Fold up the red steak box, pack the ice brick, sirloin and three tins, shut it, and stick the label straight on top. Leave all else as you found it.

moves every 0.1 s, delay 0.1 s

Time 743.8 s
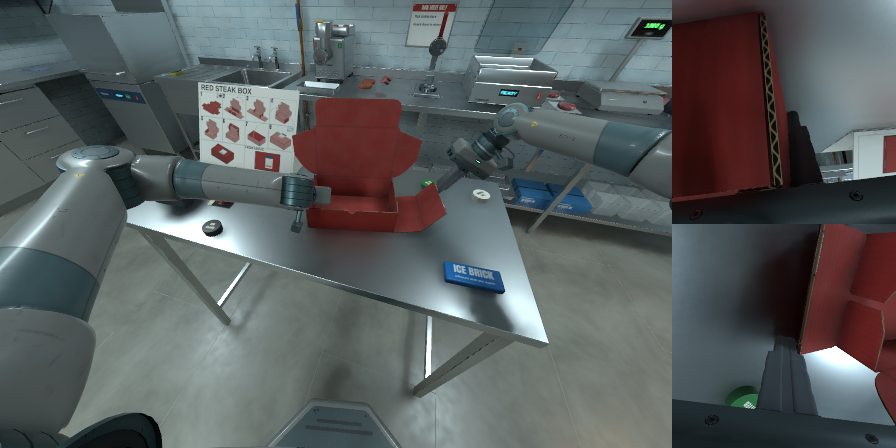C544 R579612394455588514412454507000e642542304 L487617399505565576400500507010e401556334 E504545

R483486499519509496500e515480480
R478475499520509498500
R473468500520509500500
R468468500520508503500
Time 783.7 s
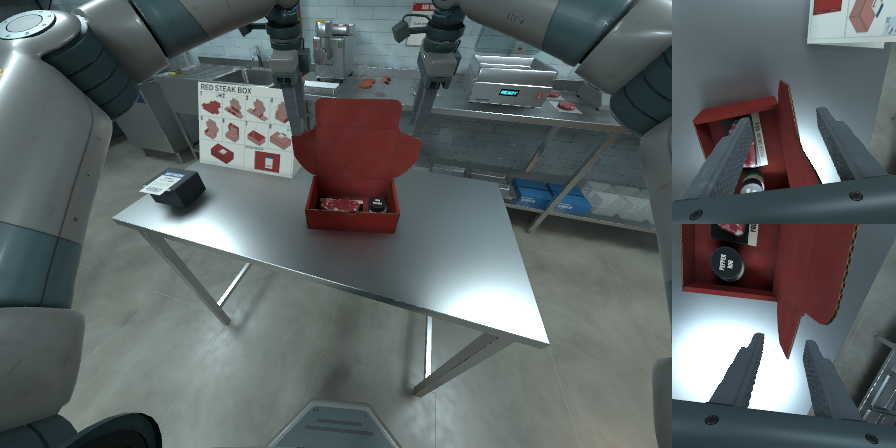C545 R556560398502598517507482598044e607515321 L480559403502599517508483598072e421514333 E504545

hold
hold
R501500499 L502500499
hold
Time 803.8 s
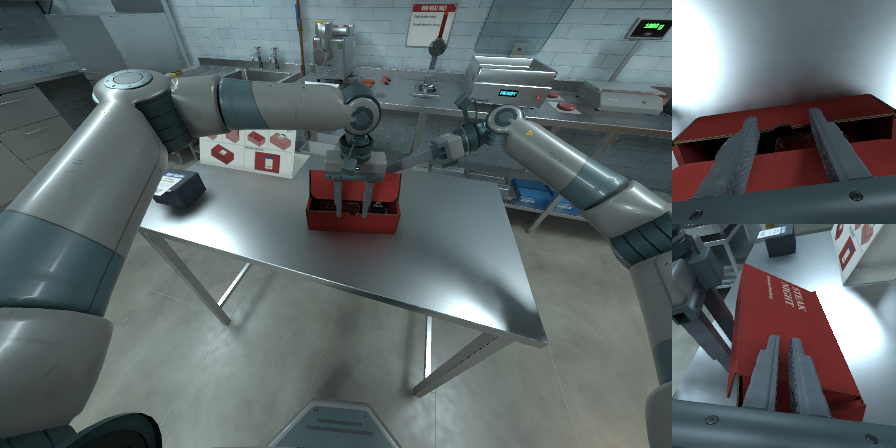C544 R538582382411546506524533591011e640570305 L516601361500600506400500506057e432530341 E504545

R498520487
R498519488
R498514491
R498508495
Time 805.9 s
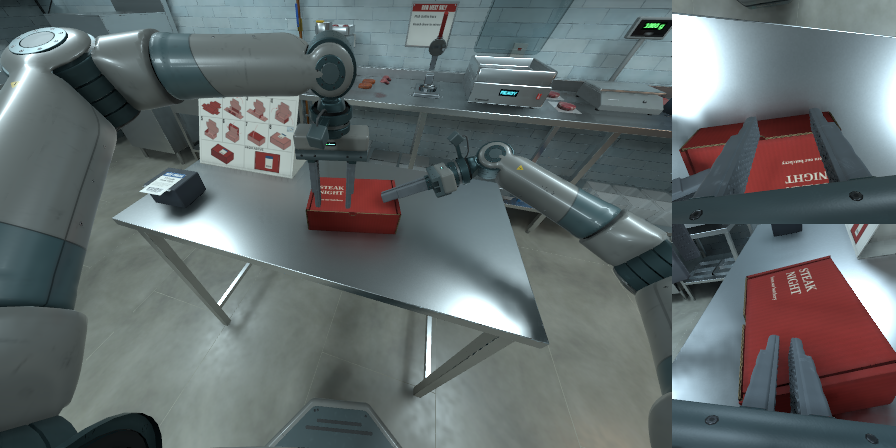C544 R537598374412546506523533592012e643578299 L503583349500600505400500506057e419518334 E504545

hold
R503482498500500498488 L482499509502497494490
R508464496500500496500 L465498520504494488500
R514458489500499490500 L450498529505491483500
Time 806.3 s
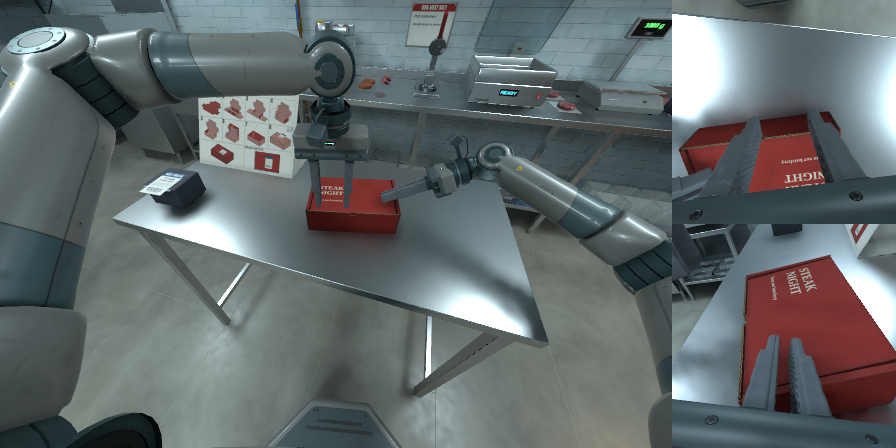C545 R537598374412547506523533592010e643577299 L502583349501600505400501505047e417518334 E504545

R517466481501499484500 L443498531504490481500
R522479473501498479500 L443499532504490480500
R527487469501498477500e513459492 L444498533504490480500e427532462
R529491466500498477500 L444499533503490480500e434530459
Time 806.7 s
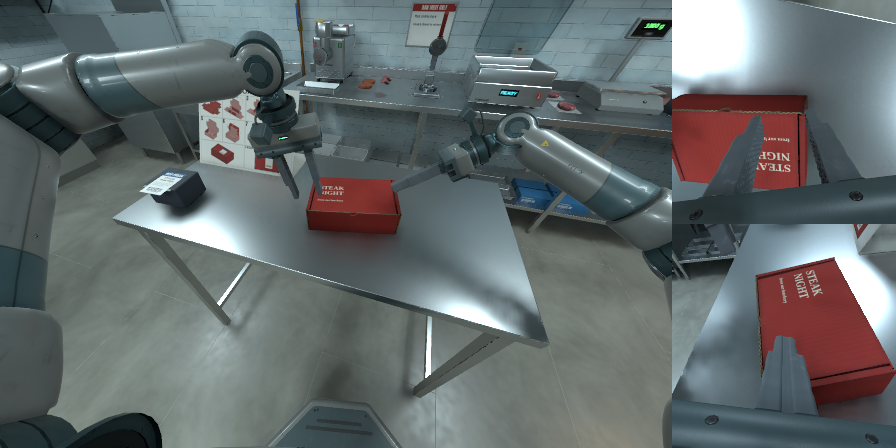C545 R543586370419559505527528592000e647565298 L486582359521597511402521495047e393527325 E504545

R530492465500498476500 L444498533503490480500
R529493464500497476500 L444498533502491480500
R529493465500497476500 L443498534502491480500
R529493465500497476500 L443498534501491479500
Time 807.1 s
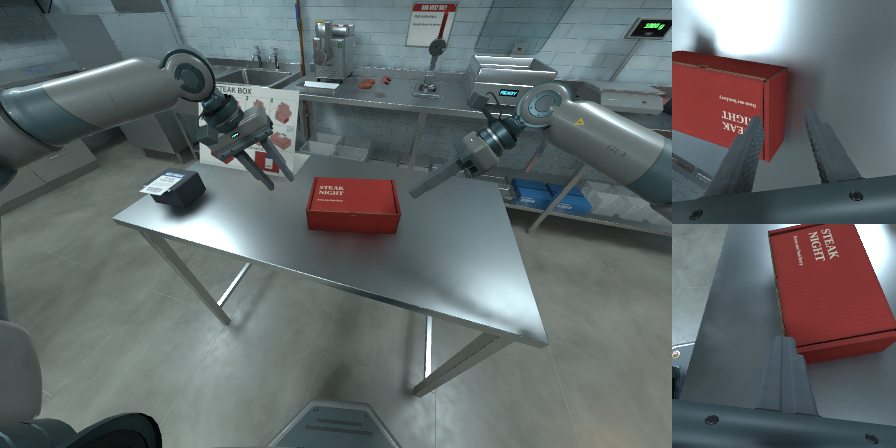C544 R553584359437578504531520593000e651553295 L468582370540590517411543486047e372537312 E504545

R529493465500497476500 L443498534501491479500
R530492464499496476500 L444498533501491479500
R529492464499496476500 L444498533500491479500
R530493464499497476500 L444498534500492479500e484520480
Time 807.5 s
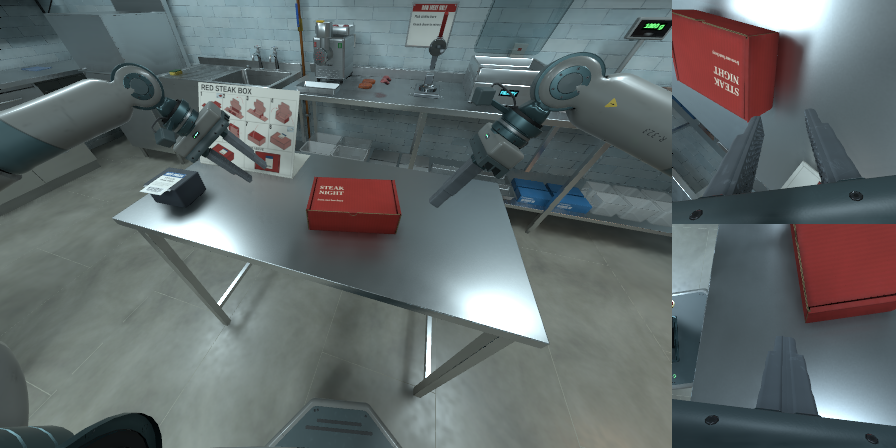C544 R564581347463593503532510594000e652543293 L448581383560576523427565478047e359549297 E504545

R529493464499497476500 L444498534499492479500e491519487
R530493464498497476500 L443498534499493479500e496518494
R528493466498496477500 L444499534499493478500e501519502
R521494476498497483500 L444498534499494478500e506519508
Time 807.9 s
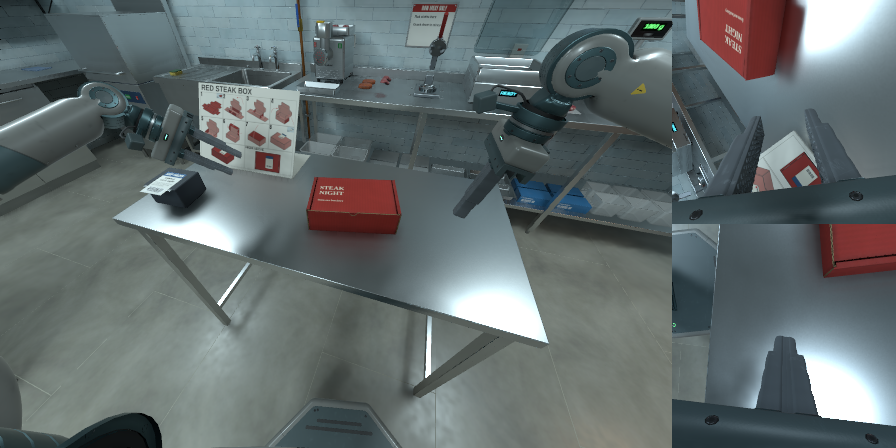C544 R573579335488599502530502595000e651535293 L430581394575560528446579471047e357555294 E504545

L447498532498494479500e511518515
R505499494 L462498523499496485500
hold
L494498504
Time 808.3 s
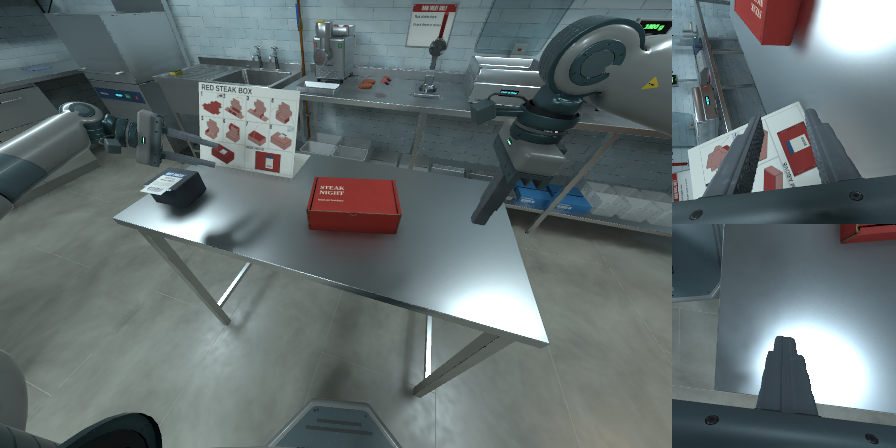C544 R577578331500600500528500596000e651533293 L414581403584544531466588467047e359559297 E504545

hold
hold
hold
hold
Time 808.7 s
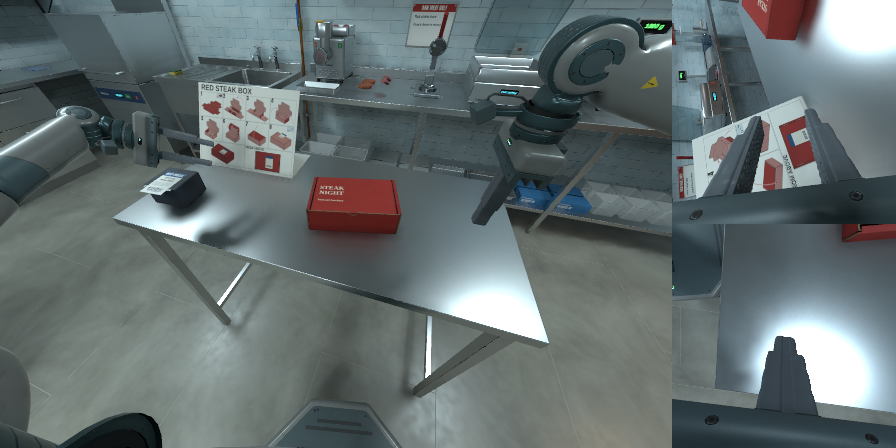C544 R577578331500600500528500596000e651533293 L413581404585543532468589468047e359559297 E504545

hold
R502500499 L503498499
R503500499
hold
L502499499
hold
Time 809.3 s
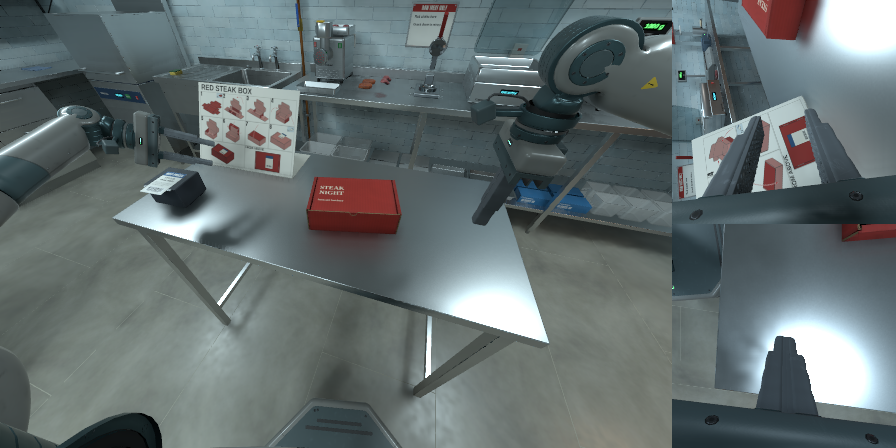C544 R578578331500600500528500596000e651533293 L413581404585543532468589468047e359559297 E504545

hold
hold
B500501502
B501508514
B501518531
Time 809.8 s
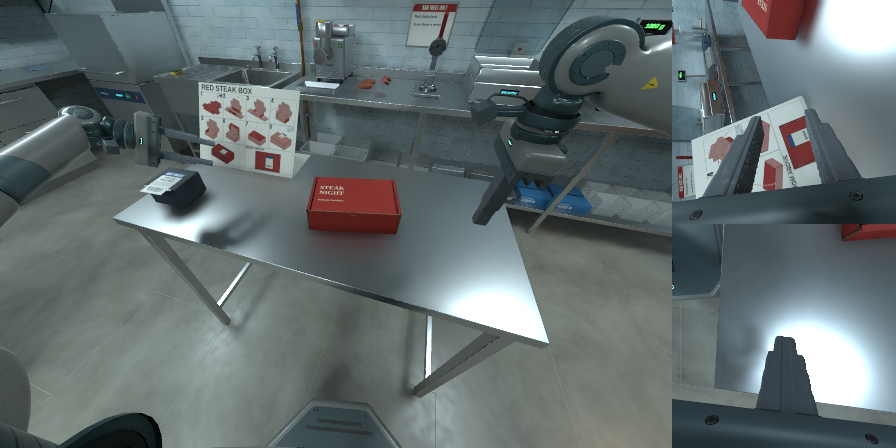C544 R578578331500600500528500596000e649533294 L413581404585543532467589468047e357559296 E504545

B502527546
R493498499 B502532554
B502532555
B501526547
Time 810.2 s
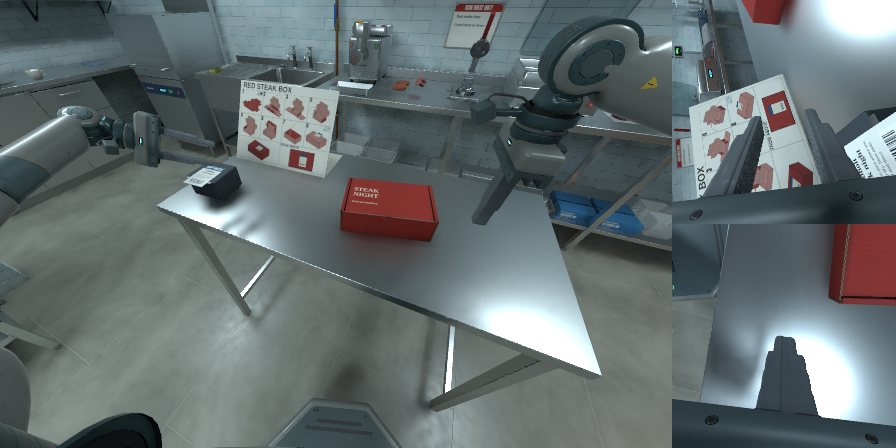C545 R577578331500600500528500596000e650533293 L413581404585543532467589467047e359559297 E504545

L505496497500500500500 B501517531
B500507513
hold
hold
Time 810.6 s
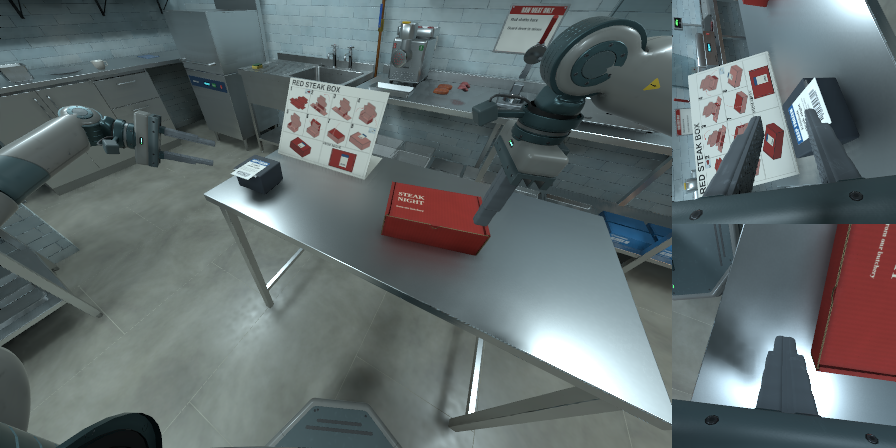C544 R579578331500600500528500596000e653534292 L414581404585542532468589467047e361559298 E504545

hold
hold
hold
hold
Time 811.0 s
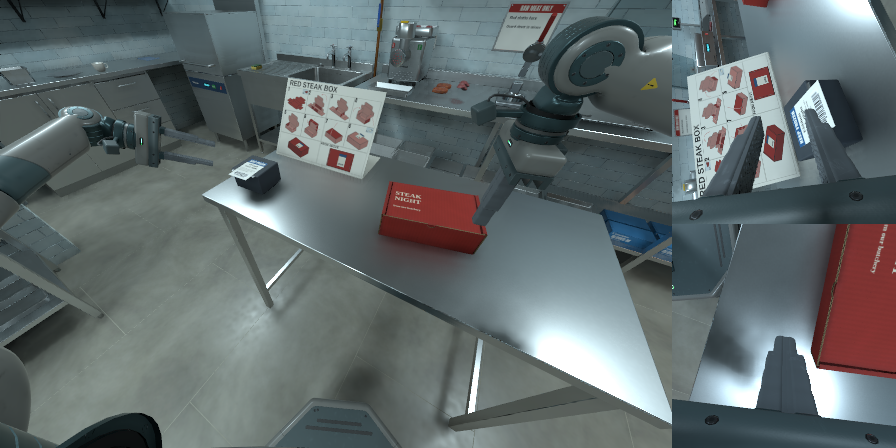C544 R578579331500600500528500596000e651533293 L413581404585542532468589467047e359559297 E504545

hold
hold
hold
hold
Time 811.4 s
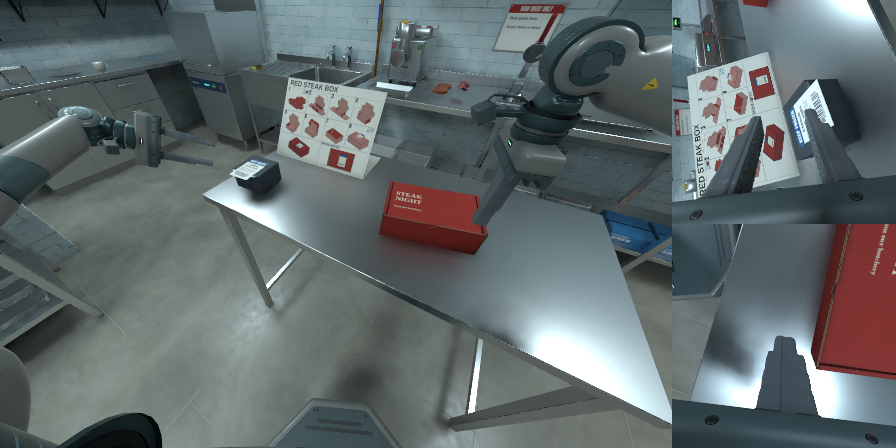C544 R578578331500600500528500596000e651533293 L413581404585542532468589467047e359559298 E504545

L500502498
L496516497500501500500
L493533496500502500500
L497545498
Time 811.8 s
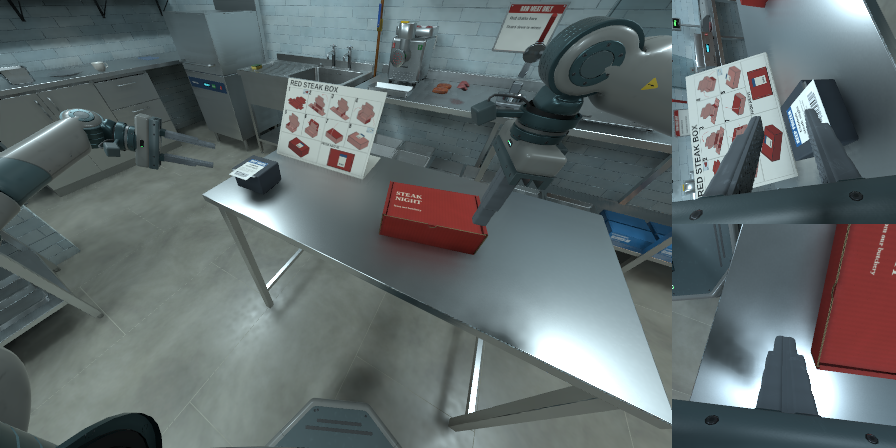C544 R578578331500600500528500596000e651533293 L412583404585543531468589467047e359560297 E504545

L502546500500502500500
L505533501
L504518500
hold
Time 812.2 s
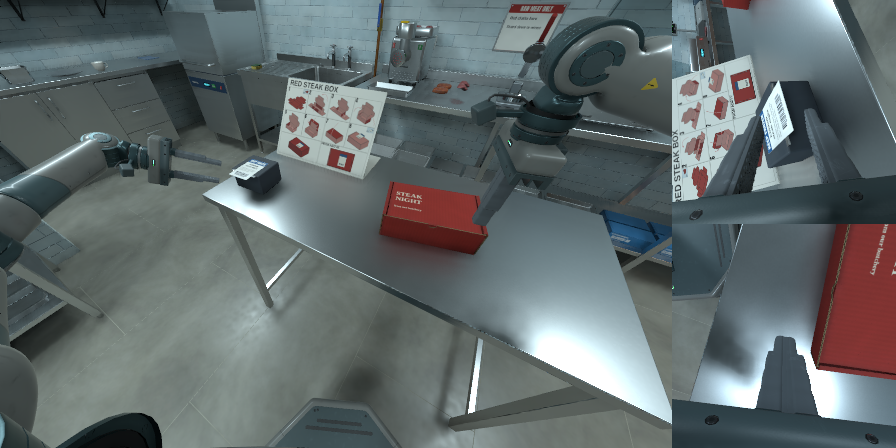C545 R578579331500600500528500596000e651533293 L413597404586542529467589468047e361567299 E504545

hold
hold
hold
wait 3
L501498498
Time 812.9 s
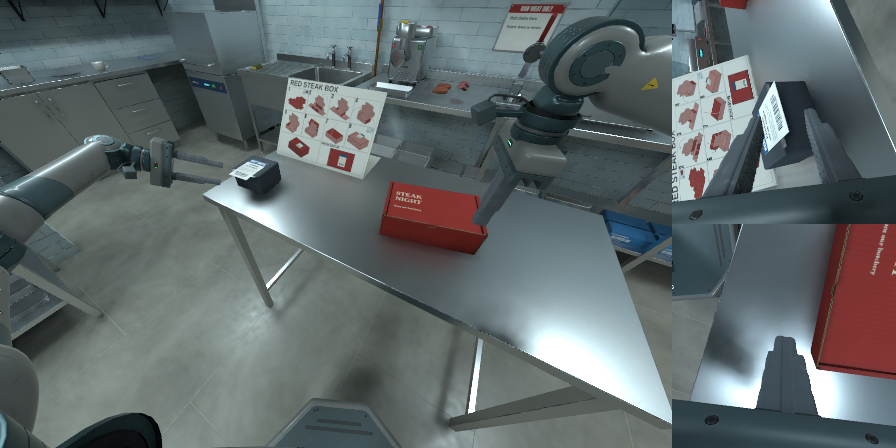C544 R578578331500600500528500596000e651533293 L413598404586542529467589468047e361567299 E504545

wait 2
L516500505
L530501512e512501514
L535501513e513501515
L528501511
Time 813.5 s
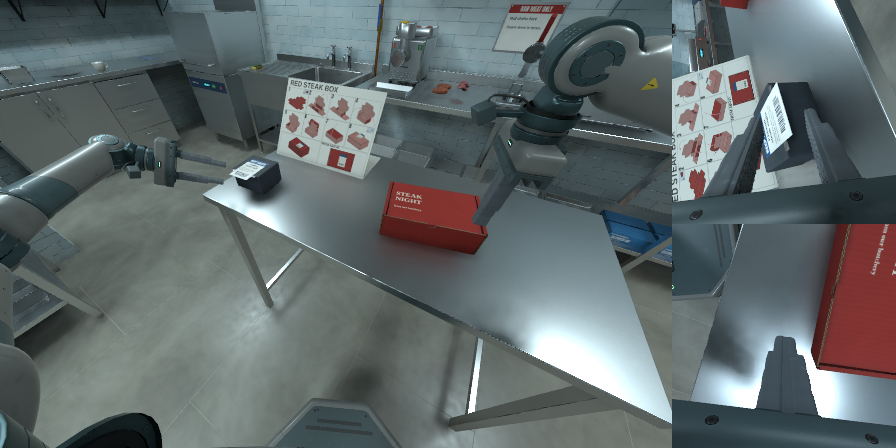C544 R578578331500600500528500596000e651533293 L418598406586542529467589468047e364567302 E504545

L517500506
L508499502
hold
hold
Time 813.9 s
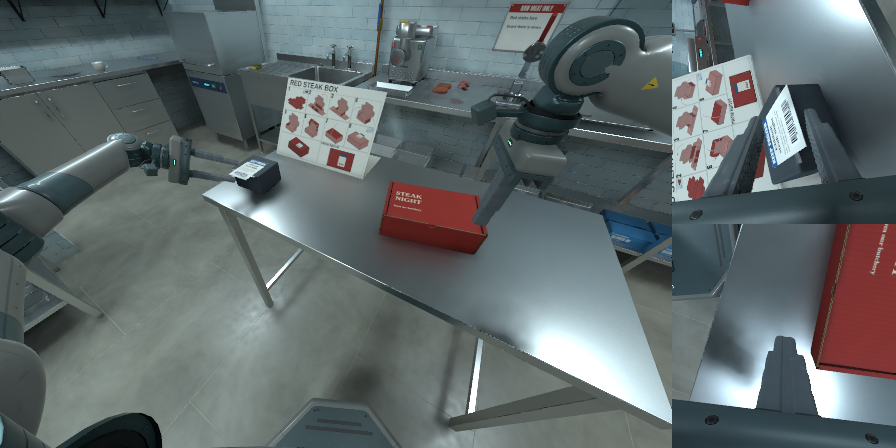C544 R578578331500600500528500596000e651533293 L423599409586543529467589468047e365567303 E504545

hold
L501498499500500500460
L501498499501500500460
L501498498501500500460
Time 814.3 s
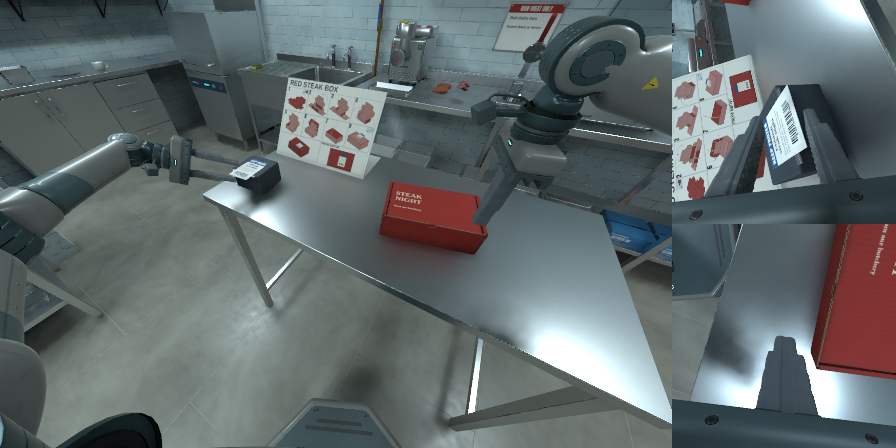C544 R578578331500600500528500596000e651533293 L423599409586543529467589468030e365567303 E504545

L503499500501500500486
hold
hold
L503501500
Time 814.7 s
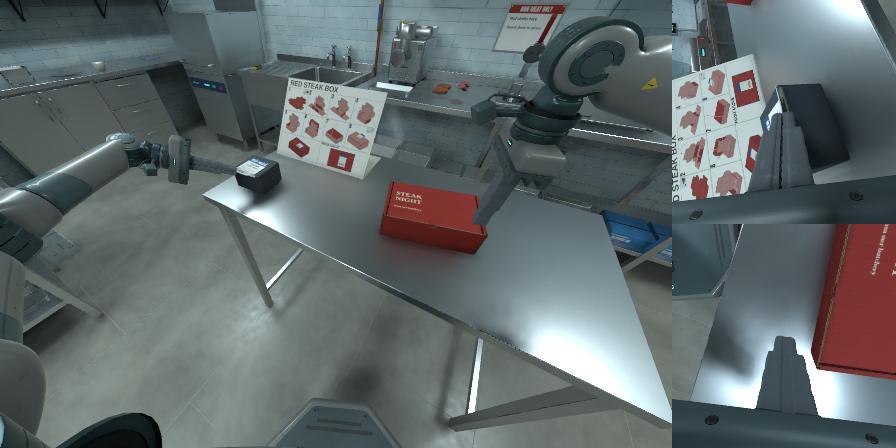C544 R578578331500600500528500596000e651533293 L423598409586542530468589469000e364567303 E504545

L503495500499500501500
L503485500
L503467499
L504452498
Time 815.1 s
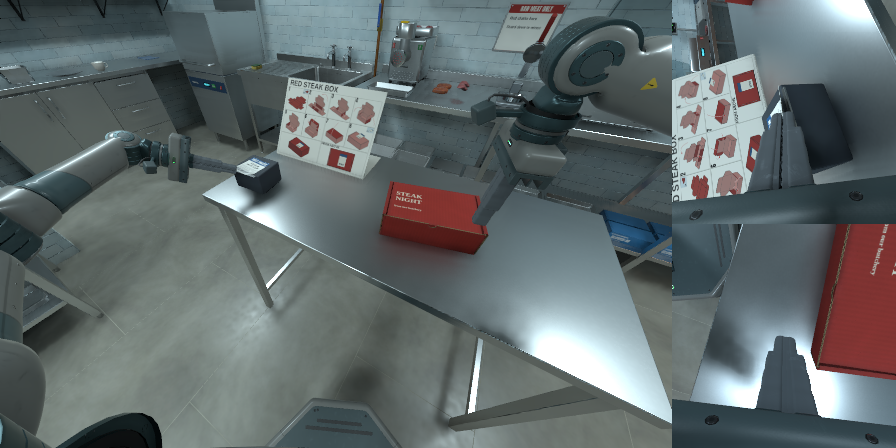C545 R578578331500600500528500596000e651533292 L424594409586542530467589468000e365566303 E504545

L512447493501499502500e495477497
L525450489502498503500e492475493
L541459485503496503500
R500500498500501500500 L553467482503496503500
